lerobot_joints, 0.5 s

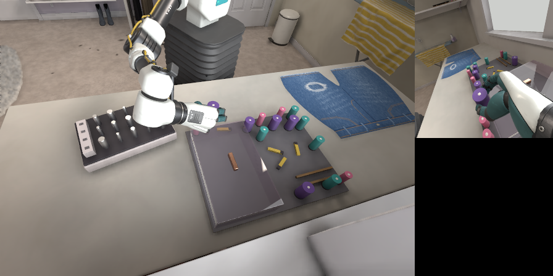R joints 40 62 67 115 -98 -8, 464 -450 172, -29 74 -61, 93 37 1, 31, tips 15 24 124, 23 70 125, 6 71 125, -10 43 56, -22 42 50. Torso joints 227. Base. Camera 726 -793 621, -35 46 -82, 72 69 8
{"j1.pos": 39.7, "j2.pos": 62.0, "j3.pos": 67.1, "j4.pos": 114.9, "j5.pos": -98.4, "j6.pos": -8.5, "grip.pos": 33, "thumb_x.pos": 14.8, "thumb_y.pos": 24.4, "thumb_z.pos": 123.9, "index_x.pos": 23.1, "index_y.pos": 70.4, "index_z.pos": 125.0, "middle_x.pos": 6.4, "middle_y.pos": 70.9, "middle_z.pos": 124.7, "ring_x.pos": -10.2, "ring_y.pos": 43.3, "ring_z.pos": 55.8, "little_x.pos": -21.7, "little_y.pos": 41.6, "little_z.pos": 50.5, "t1.pos": 227.1, "forward.pos": 0.0, "left.pos": 0.0, "turn_left.pos": 0.0}

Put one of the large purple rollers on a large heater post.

{"j1.pos": 39.8, "j2.pos": 61.6, "j3.pos": 67.8, "j4.pos": 114.4, "j5.pos": -98.1, "j6.pos": -7.8, "grip.pos": 17, "thumb_x.pos": 16.6, "thumb_y.pos": 40.4, "thumb_z.pos": 119.9, "index_x.pos": 22.3, "index_y.pos": 62.5, "index_z.pos": 123.1, "middle_x.pos": 6.0, "middle_y.pos": 64.0, "middle_z.pos": 122.8, "ring_x.pos": -10.2, "ring_y.pos": 43.7, "ring_z.pos": 55.2, "little_x.pos": -20.9, "little_y.pos": 40.7, "little_z.pos": 51.2, "t1.pos": 227.1, "forward.pos": -47.6, "left.pos": -46.0, "turn_left.pos": -9.9}
